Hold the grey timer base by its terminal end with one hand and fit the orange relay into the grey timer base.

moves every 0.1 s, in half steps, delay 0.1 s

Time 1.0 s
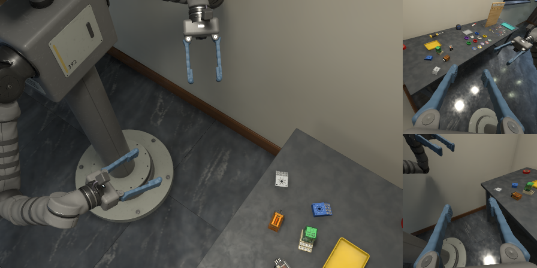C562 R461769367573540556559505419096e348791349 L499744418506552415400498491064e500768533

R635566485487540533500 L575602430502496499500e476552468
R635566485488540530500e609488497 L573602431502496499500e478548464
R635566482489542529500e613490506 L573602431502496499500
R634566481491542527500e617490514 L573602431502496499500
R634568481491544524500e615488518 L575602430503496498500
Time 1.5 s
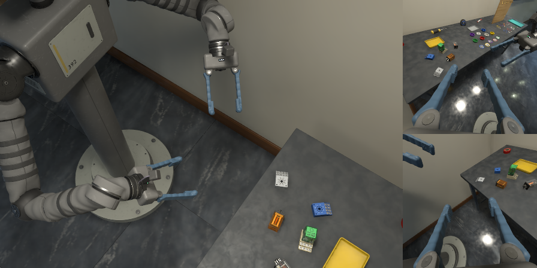C562 R487782363574559533535509407096e369789348 L513764404508554416401499490064e496778526

R633568479491544522500e605474512 L575602430
R633570479493546518500e596462504 L575602430502496499500
R630570476494546515500e593450499 L575602430502496499500
R629572474496548511500e592448505 L572602430502494499500
R628572470495550506500e595450513 L573600431
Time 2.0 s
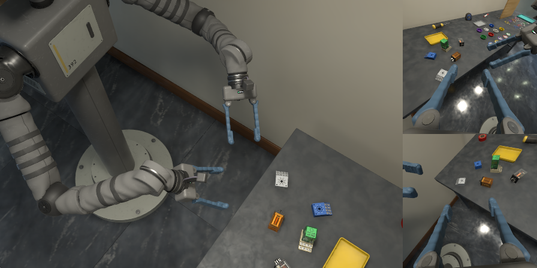C562 R513796359571569509505508400096e389782349 L528784390509555417401499488064e493783515

R624572468494550502500e595454523 L565590437502496499500
R621572468492550499500e598442526 L554574449502496499500
R616570467490550493500e600420519 L538550464
R610568466487550490500e605398522
R596560464486544488500e604400534 L511510491
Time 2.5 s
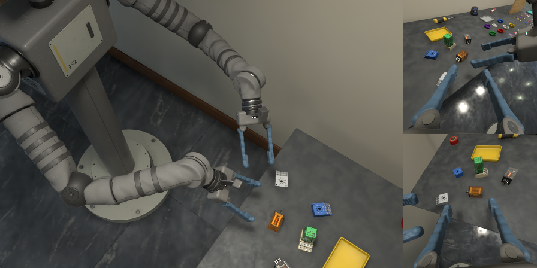C562 R537810353570569482472504404096e409768353 L538798380511556418401500486064e491785504

R580552464489538489500e595424551
R557540469491526492500e572452551
R537528479e546474540
R519516488e525486523
R509508496499502498500e510494510
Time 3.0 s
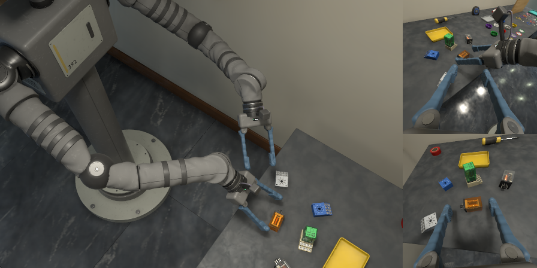C562 R548818348569564466456500410096e423758361 L538799380512556418401500486064e491785504

hold
hold
hold
R500502500
R504510499
R509522496e513502520
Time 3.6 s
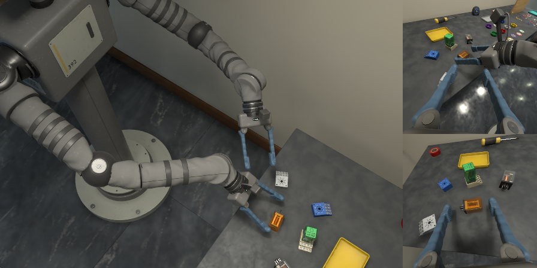C562 R549819347569564466455500410096e423758362 L538799380512556418401500486064e491785504

R517536492e524502535
R523542490e532502548
R520538490e531502547
R515528493500500500467e525502539
R509518496e516498528
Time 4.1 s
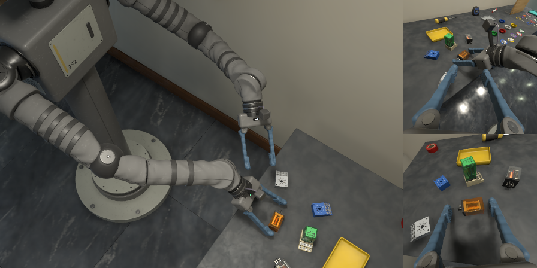C562 R553826346569564466455500411096e428759370 L538799380512556418401500486064e491785504

R508510497e512496519
hold
hold
hold
R500500500
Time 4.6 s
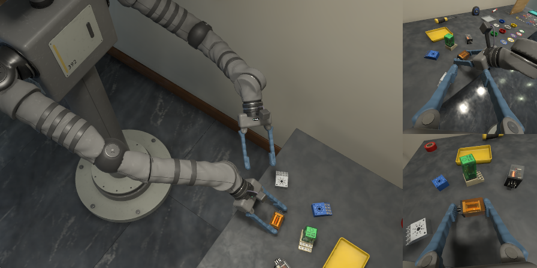C562 R553828345569564466455500411068e430758372 L538799380512556418401500486064e491785504

hold
R500500500500500500494
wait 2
R497494502500494500500
R493486508500486500500
R487482513500476500500
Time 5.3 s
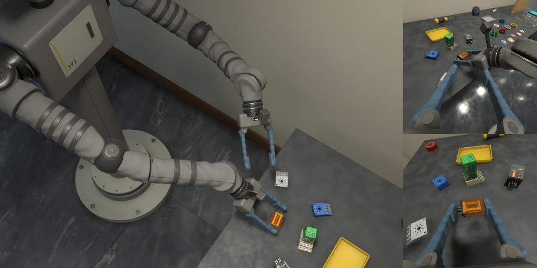C562 R553827346570564467458500409068e429758370 L538799380512556418401500486064e491785504

R481482517500466500500
R474488522500458500500
R473492523500454500500
R471498525500452500500
R471500525502454499500
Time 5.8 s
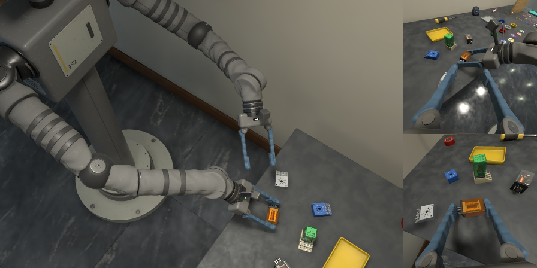C562 R549825350576564486482499402068e421756357 L538799380512556418401500486064e491785504

R473502523502456499500
R474502522502460499500
R481508517500466500500
R484512515500474500500
R489514511500482500500
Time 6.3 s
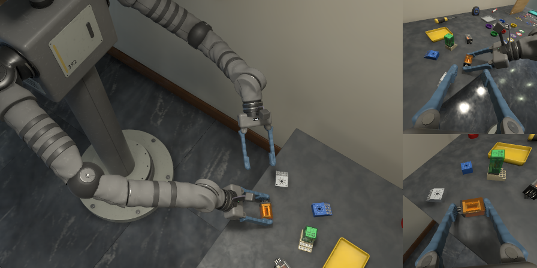C562 R544826354577564506508500400068e416756352 L538799380512556418401500486064e491785504

R492514506500488500526
R495508504500492500500
R498504501
hold
hold
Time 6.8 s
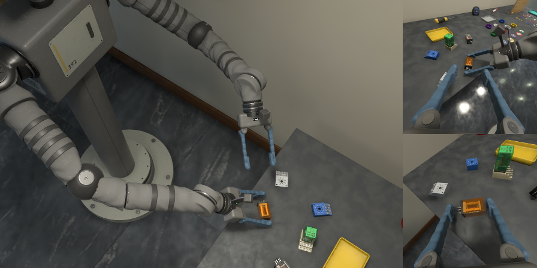C562 R543828355576564511514500401094e415758353 L538799380512556418401500486064e491785504

hold
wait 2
R492482499 L501508492
R482464496 L504518482
R467442490505500504500e468446449 L504534466
R455434487512500509500 L506544452
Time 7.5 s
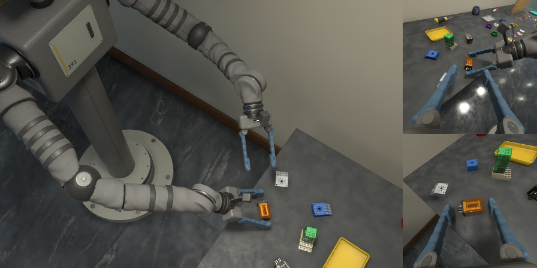C562 R541823354576564511514500401094e412754349 L539801378512556418401500486064e490785502

R447440477521500517500 L509554446
R444452473529500525500 L508558441502500499500
R446464469536498530500 L508560441
R448468469540498532500 L509558443
R455472474536498530500 L508554448500500500500
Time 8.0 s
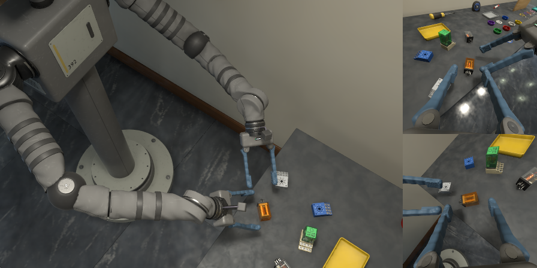C562 R530815348566572522511520403093e407747342 L540811366511556418401500487064e487784490

R465472484530498522500 L510552460
R476484488519498515500 L506536468
L503522480
L503514490
hold
